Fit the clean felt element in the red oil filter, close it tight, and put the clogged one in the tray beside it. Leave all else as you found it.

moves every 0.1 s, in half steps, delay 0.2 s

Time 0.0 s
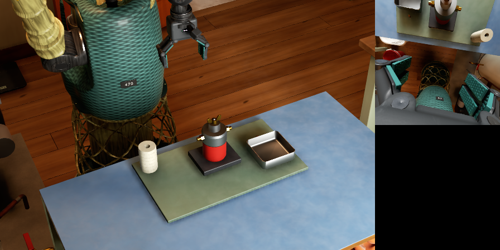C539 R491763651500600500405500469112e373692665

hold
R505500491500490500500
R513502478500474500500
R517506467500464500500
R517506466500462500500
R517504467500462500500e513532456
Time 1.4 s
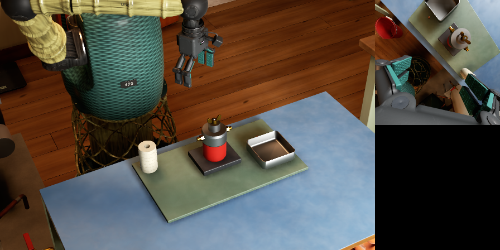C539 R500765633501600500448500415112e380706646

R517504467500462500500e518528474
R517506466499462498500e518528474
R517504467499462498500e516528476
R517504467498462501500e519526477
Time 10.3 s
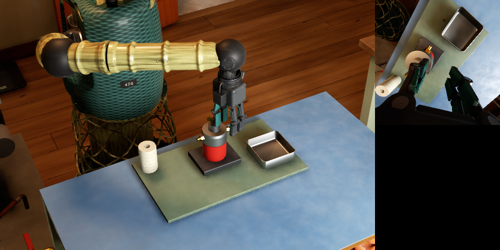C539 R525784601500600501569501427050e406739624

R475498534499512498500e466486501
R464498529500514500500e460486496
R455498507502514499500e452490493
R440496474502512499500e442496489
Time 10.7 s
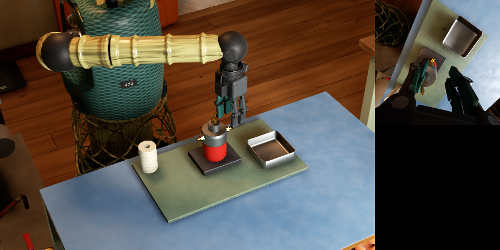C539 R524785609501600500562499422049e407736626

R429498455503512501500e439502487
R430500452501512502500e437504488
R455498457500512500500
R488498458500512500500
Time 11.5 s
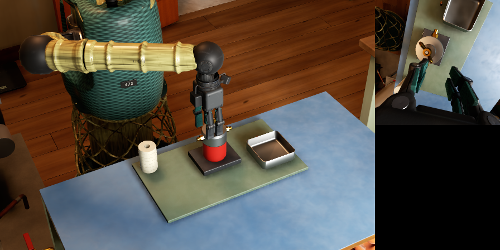C539 R509784595500600501546501411050e392736623

R570500530498514501500e564498516
R573500532498512501500e567496519
R550500534500512500500
R514500540499512498500
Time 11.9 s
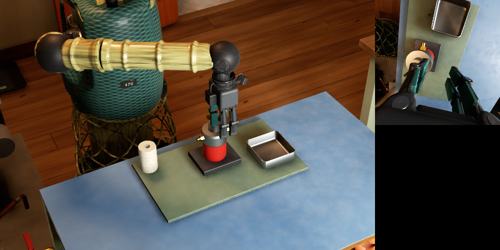C539 R521784597500600500537500407050e403737624

R488498541499512498500
R477496539500514500500
R459498522500514500500e454488497
R437498499500512500500e435494489
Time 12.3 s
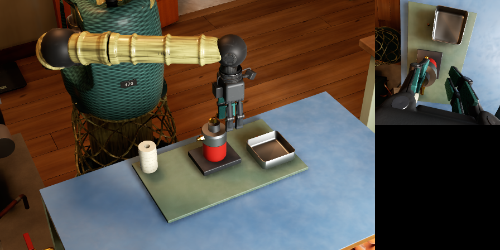C539 R525784604501600500530500405049e407734627

R444498488502508499500
R471498492
hold
hold
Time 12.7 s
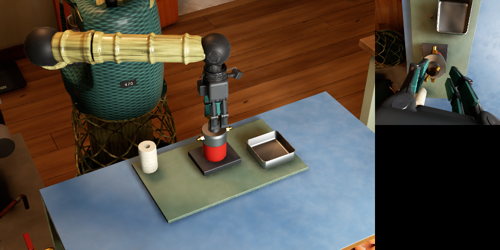C539 R514784605501600500521500402050e396731626

R500502504501514502492
R497504510500528500484
R500502515500534500500
R497502514500532500500e497488508
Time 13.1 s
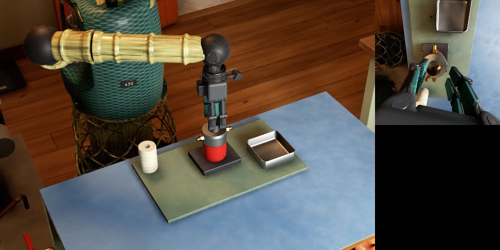C539 R514784606501600501518500402050e395731626

R498502507500518500500
R501500502500506500500
R500498500
R500500500500500500466
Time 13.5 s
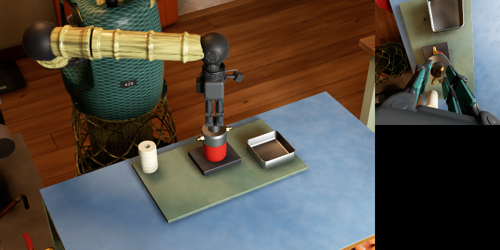C539 R513785608501600500497500400034e394728628

R500500500
hold
hold
R502498499500496500500
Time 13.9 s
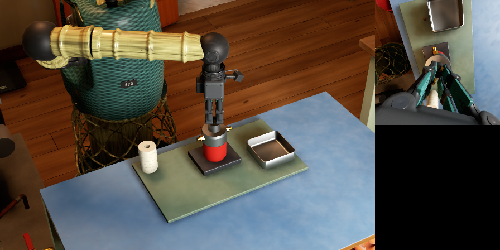C539 R513785608501600500497500400013e394728628

R502498499500472500500
R502496499500446500500e499520486
R500494500500434500500
R500494500499434498500e498524484
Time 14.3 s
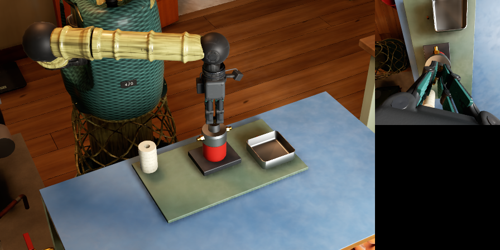C539 R513785608500600500510500401013e394729628

R500492500499440498500
R502490499499448498500
R502490499500452500500e501516491
R500488500500456500500e503518490
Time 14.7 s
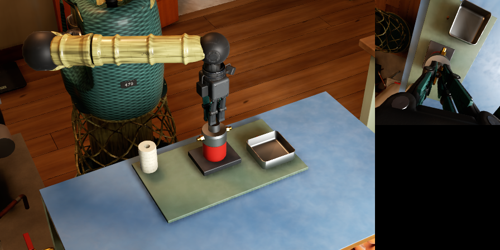C539 R513785608500600500553500415013e394734624

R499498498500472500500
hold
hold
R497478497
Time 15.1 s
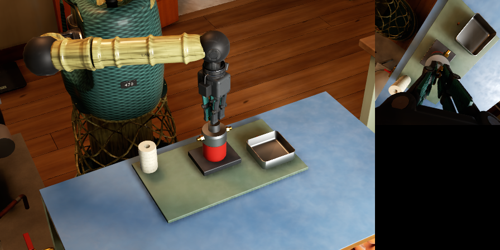C539 R513783608500600501573500432013e394737623

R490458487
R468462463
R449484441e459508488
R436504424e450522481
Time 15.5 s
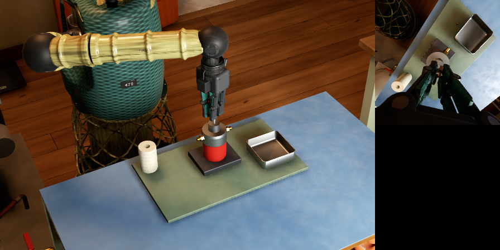C539 R512777606500600500573500432014e394735624

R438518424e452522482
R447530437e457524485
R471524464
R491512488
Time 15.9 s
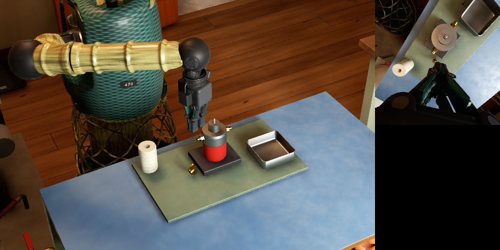C539 R499779591501600501573500431000e384738621

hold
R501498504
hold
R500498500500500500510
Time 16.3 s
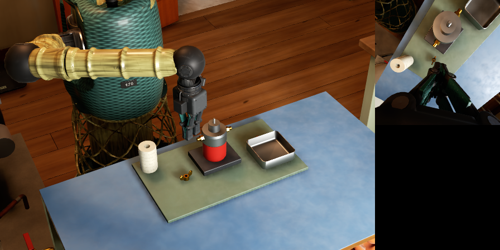C539 R496782588500600500573500432000e381740619

R508482510500500500509
R517466521500500500532
R537472544
R554490567500500500540e541486512
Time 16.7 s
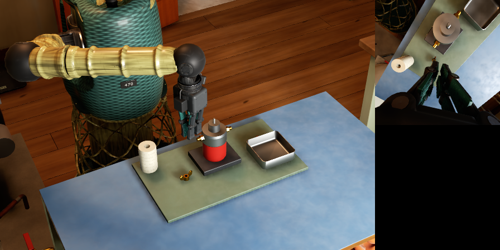C539 R497780588500600501573500431008e382739620

R564504576500500500527e547492510
R561506573500500500509e547490511
R542514552e535496506
R524524529e517506500
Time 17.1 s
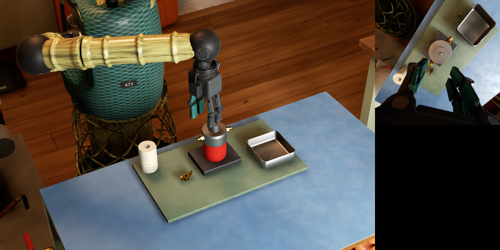C539 R509777602500600500573500431056e390736622

R507522508e505508496
R501510502
hold
hold
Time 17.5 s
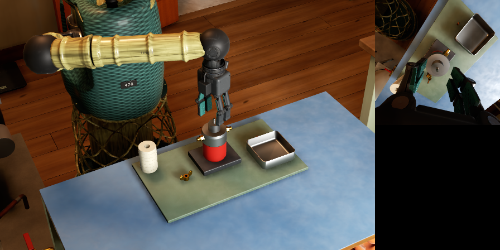C539 R513781608500600500573500431058e395736623

R502514499
R500528500
R500536500
R500536500e498516490
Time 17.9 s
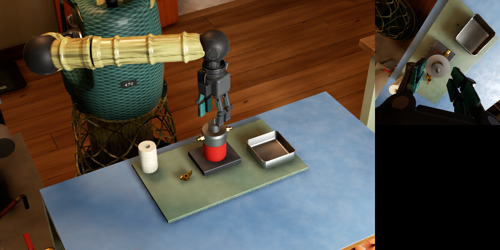C539 R513783608500600500573500431058e394736623

R500532500e498518490
R500526500e499514492
R500512500
hold
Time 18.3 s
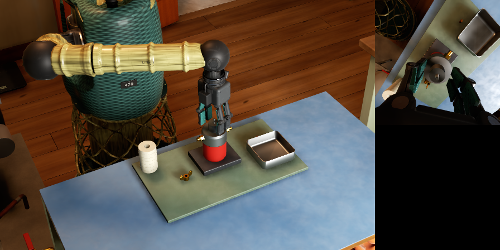C539 R513791608500600501573500431058e394739621

hold
R500500500500500500460
R500500500500500500460
R501500502500500500460
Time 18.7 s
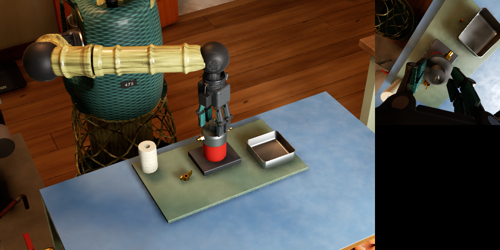C539 R513792608500600501573500431058e394740620

R500500500500500500467
hold
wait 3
R500480500
R500456500
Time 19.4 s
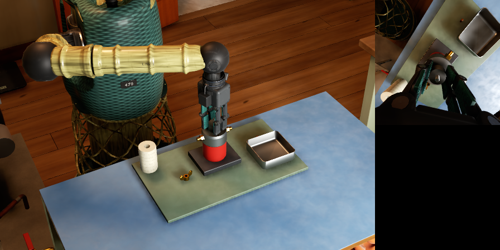C539 R513792608501600501573500432033e394740620

R500430500e507472517
R502414499e510470520
R509410490e521470522
R518414476e537474522
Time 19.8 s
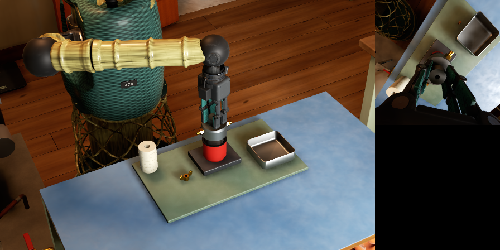C539 R513786608500600501573500431033e394737623

R539450450e560496515
R554490425e578518508
R561526416e585534503
R556546424e575542499
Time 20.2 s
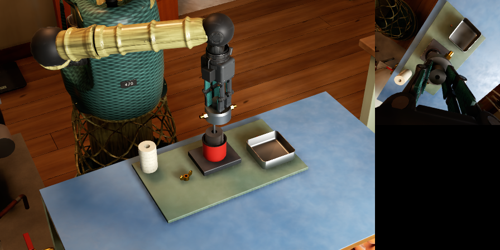C539 R517767602500600501573500431033e402733627

R539570446e546544491
R523592465e516544481
R510606483e494546474
R502608495e485544472
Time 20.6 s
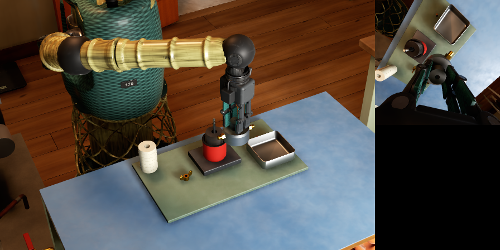C539 R528776587500600501573501431033e417741626

R500604500e483542474
R501592502e487540477
R498570501
R498550501
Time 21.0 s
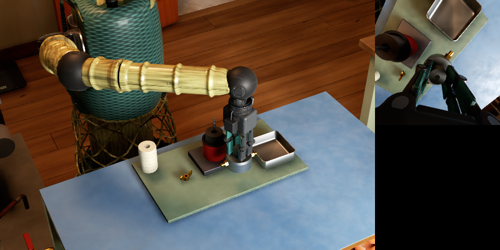C539 R530799584500600500573500431033e416751621

R501530502
R501524502
R500514500
hold
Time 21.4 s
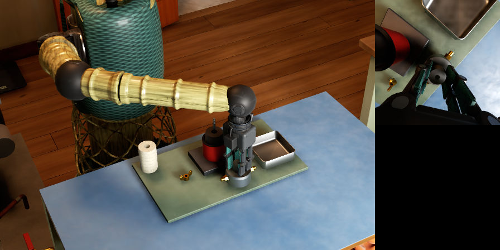C539 R530812585500600501573500431033e414756618

hold
R500504500500500500523
hold
hold
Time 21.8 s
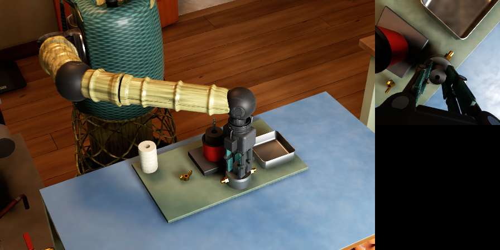C539 R530813585500600501573500432033e414756618

hold
R501498502
hold
hold
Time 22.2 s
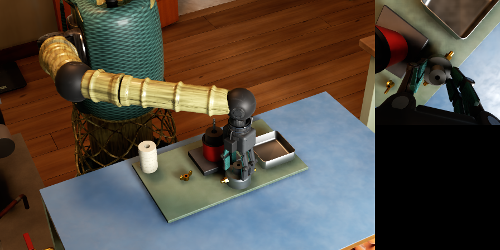C539 R530814585500600501573500432056e414756618

hold
R500476500
R500450500e504482509
R499424503e505472513
R499412503e509466518
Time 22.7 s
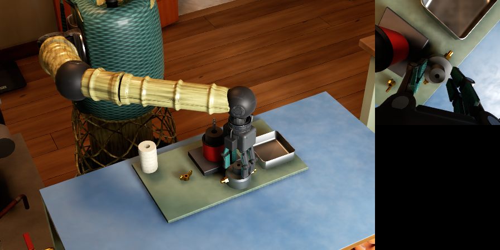C539 R530810584500600501573500432056e414755618

R499404503e511460522
R495406509500500500506e506460521
R481414527e485454517
R467432547500500500514e461458509
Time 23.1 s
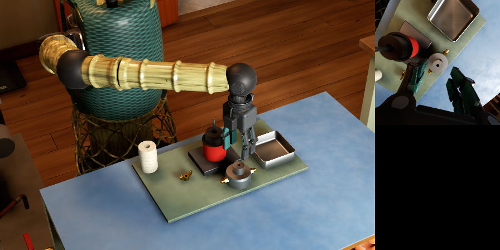C539 R530794585500600501573500431056e416749622

R452458564e438464501
R448484574501500502507e428470496
R448500574501500502500e431478495
R453506566e440484496
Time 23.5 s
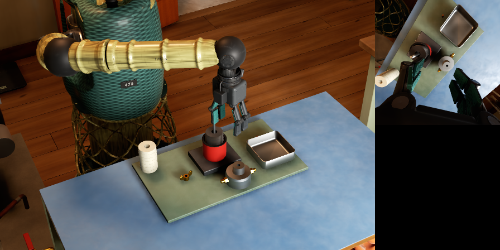C539 R522779596501600500573499431073e408739624

R468518545e459498495
R485526521e480506493
R497522508e493508494
hold
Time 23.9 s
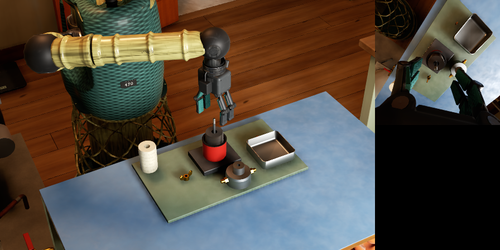C539 R514780607501600500573499432077e395736623

hold
hold
R500526500
R501550502
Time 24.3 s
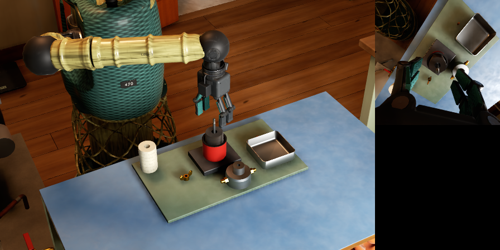C539 R513783608500600500573500431077e394737623

R500562500e496526484
R500562500e495530483
R500554500e497524486
R500544500e498518490
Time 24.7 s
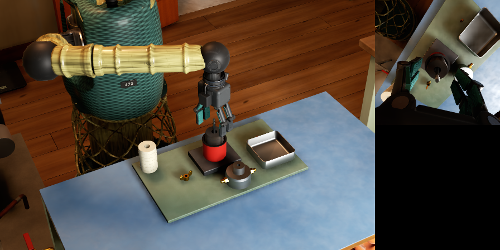C539 R513793608500600501573500432077e394740621

R501524502
hold
hold
R500498500500500500469
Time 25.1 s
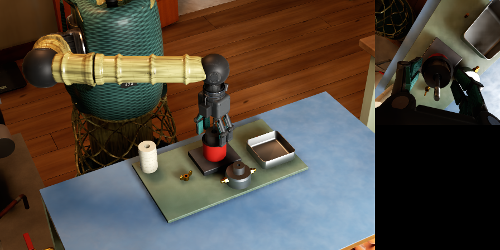C539 R513801608500600501573500432077e393744618

hold
hold
hold
hold
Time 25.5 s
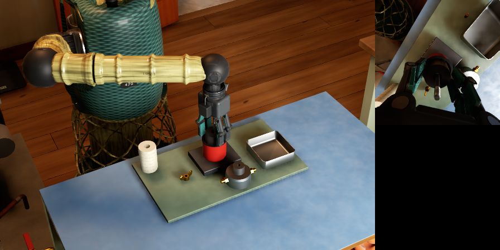C539 R513801608500600501573500432052e393744618

hold
hold
R502502499500500500496
hold
hold
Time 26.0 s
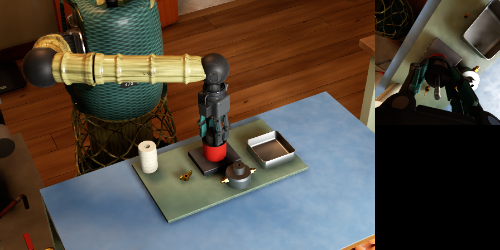C539 R513801608500600501573501432048e393744618

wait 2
R501478502
R501452502
R501422502e502472516
R501406502e505468519
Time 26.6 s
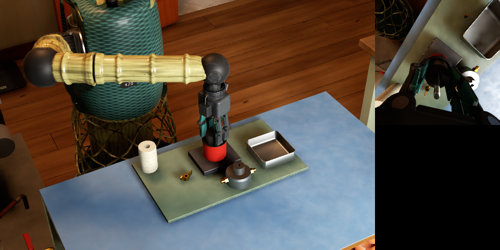C539 R513800608500600501573501432048e394743619

R500394500e508460525
R501386502e514456529
R512390502e525460531
R529406503e545466532
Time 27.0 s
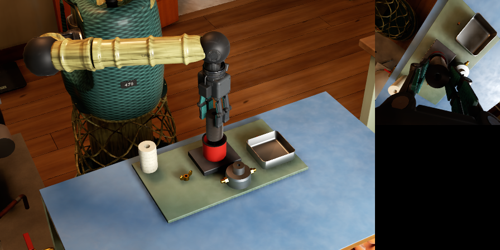C539 R513780608500600501573501431048e395736623

R567446506e574484529
R596486509e602502529
R614508511e616514532
R616514510e617520536
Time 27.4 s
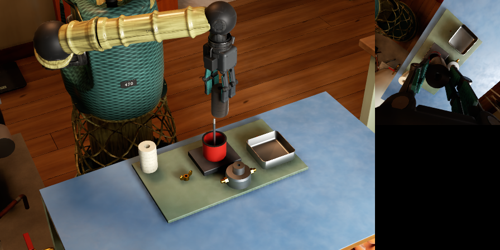C539 R520761609500600501573501431048e405729630

R610524511e612526538
R601542510e601534533
R580570507e569540518
R553592505e537544496
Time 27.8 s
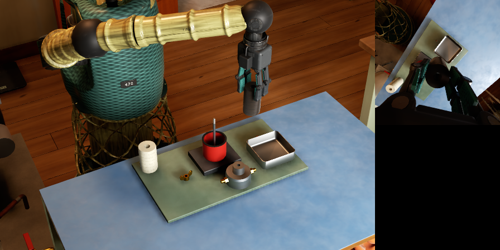C539 R544763611500600501573501431048e430733637

R526602501e506542478
R508600499e490538469
R500578500e485528474
R501554502e491522482
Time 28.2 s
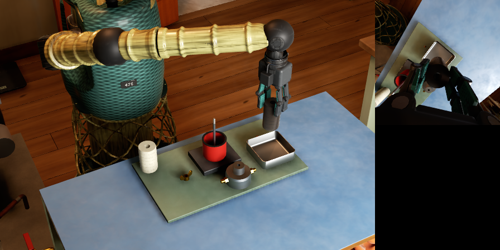C539 R556781612500600501573501431048e440742638

R501526502
hold
hold
R498498501
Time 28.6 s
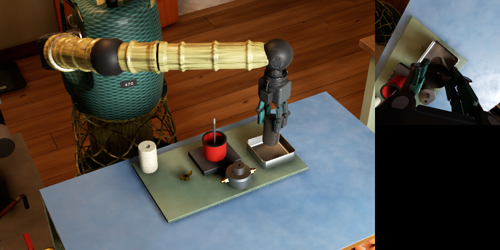C539 R556794612500600501573500431048e439747634

hold
hold
R500524500
R500546500
R500552500
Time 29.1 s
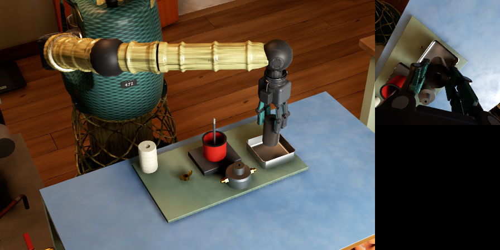C539 R556794612500600501573500431048e439747634

R500542500
R499532503e496518489
R500524500
R499512498
